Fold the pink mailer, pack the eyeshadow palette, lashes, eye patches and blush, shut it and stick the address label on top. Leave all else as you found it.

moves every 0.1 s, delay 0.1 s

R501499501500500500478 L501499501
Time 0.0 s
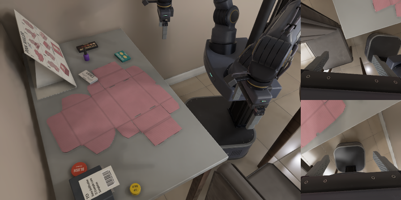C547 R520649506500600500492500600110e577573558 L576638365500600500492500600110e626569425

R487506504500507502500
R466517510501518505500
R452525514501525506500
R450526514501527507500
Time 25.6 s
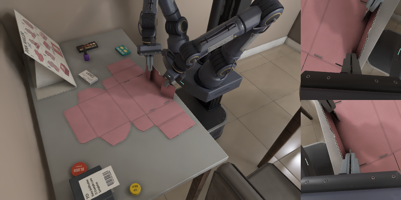C547 R503682472501592462404490472002e510596566 L522683445465592517563510577002e610593451

R493498501496521502500 L498496493500480505500
R491495502495524502500 L498494492501477505500
R491486503495525500500 L499486491502475504500
R489477504497526498500 L500477489503474503500
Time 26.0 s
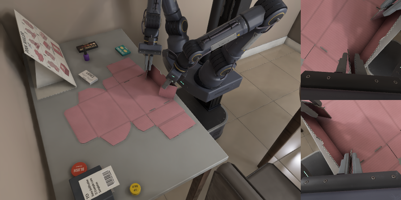C547 R500681472487589457401486502014e516593567 L520681442456590505538513592018e615593453

R477475504502522495500 L495475478504477497500
R465479502506517492540 L488480467505482491540
R457488499508516490540 L482488462506485488540
R456495496509516489540 L480494461507484487540
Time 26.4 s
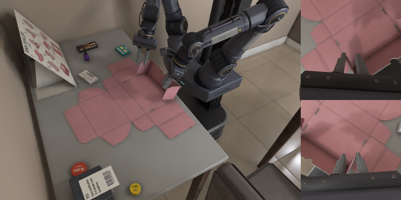C547 R490672474480591465406493534032e517593567 L518672432460591496505507600032e613593453

R459504494509516489540 L479504464507483487540
R460512492509516489540 L477513466506484488540
R463520490509515490540 L477521470506485488540
R466525489508515491540 L477525474506485489540
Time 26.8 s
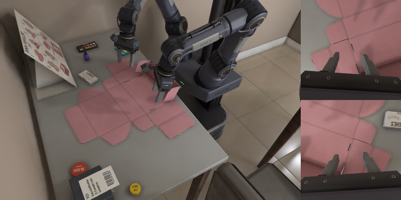C547 R471673471490598482417502556067e506598552 L508673415480598498481498598059e590594444

R467528489508515491528 L477527475505485489537
R471526489507513492500 L479526477504487490500
R483516494504508495500 L487516487503492494500
R495505499 L496505496
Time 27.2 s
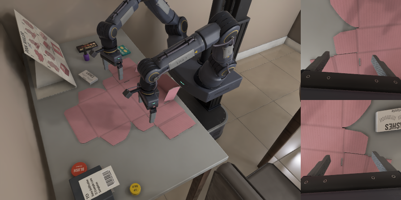C547 R457685466502600495432505573110e495611535 L498685404497600504459495591110e567604436

R501498501
hold
hold
hold
hold
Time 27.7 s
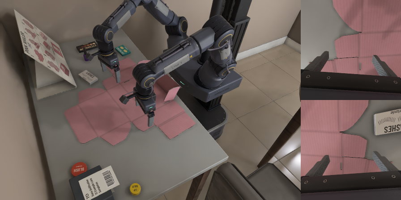C547 R455686465503600496434505575110e494613534 L496686403498600505457495590110e565605435

hold
hold
R500499501
R500498500
hold
R501499501
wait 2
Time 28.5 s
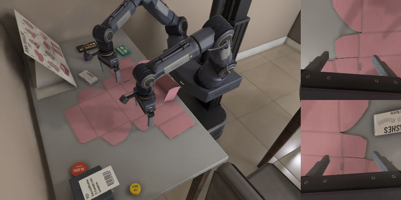C547 R455686465503600496434505575110e494613534 L496686403498600505457495590110e565605435

R501515501 L502515502
R503529501 L502529503
R502526500 L501525502
R501515500 L500514502
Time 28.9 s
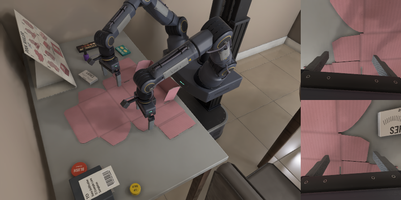C547 R456694465504600496434505575110e493614533 L497694404498600505457495590110e564606434

R501507500 L500507503
R502504499 L499503503
R503501497 L498501504
R504499495499500501500 L497500507500500501500
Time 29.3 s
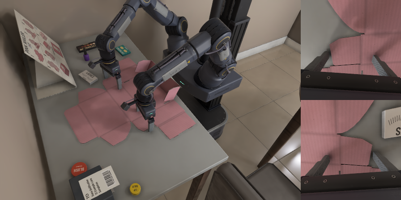C547 R456697465503600496434505575110e492615532 L497697404498600504457495590110e562607433

R504496496495500505500 L497496507498500507500
R503491499491500509500 L498492505495500512500
R503489499488500512500 L498490505493499515500
R502491497487501513500 L497490504492499517500
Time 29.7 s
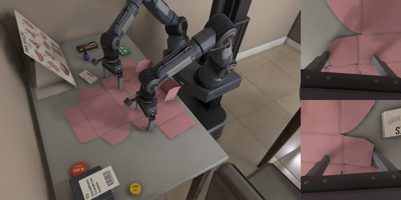C547 R457695464493599488434505575110e495612535 L496696405487599498457496590110e567604435

R501493496488504513500 L496492503492497516500
R501493495489506512500 L495494503493494515500
R500494493492510508500 L493494503495490511500
R498495492495514505500 L492494502497486506500
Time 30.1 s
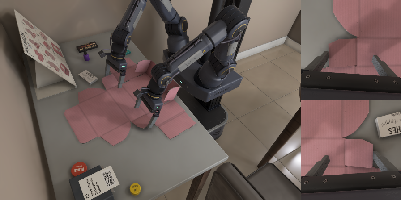C547 R456693462473593474439505579110e503604541 L495693405466593485451496587110e576598439

R496495493498515502500 L492495500499485503500
R497494494499513500500 L493494500500487502500
R502489493499507500500 L493489504501493501500
R507483490498502500500 L492483510501498501500
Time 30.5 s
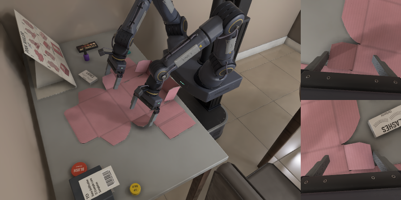C547 R454691460465591479456504590110e507603535 L492691404467591476434496575110e574597444

R511480486 L489480516
R513483483499499499482 L488483519501501501482
R514494484499495497500 L490494520503505500500
R514504488499491494463 L493504518506509499463
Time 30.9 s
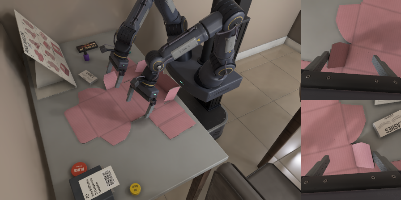C547 R458683454466591478455504589110e510602534 L488683410467591477434495575110e574596447

R513508490499490490500 L495508516510510497500
R511506491499491486460 L496506513514509496460
R508510492498494482463 L495506510516506495462
R505509493497496482500 L495508508517504495500
